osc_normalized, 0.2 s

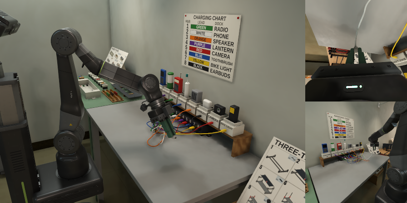R 415 -304 137, 23 -48 -84, 90 43 0, 11. Base. Camera -68 -1038 610, 44 82 -36, 88 -47 1

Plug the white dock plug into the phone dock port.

[-0.098, 0.236, 0.141, -0.007, -0.005, 0.220, 1.00, 0.000, 0.000, 0.000]
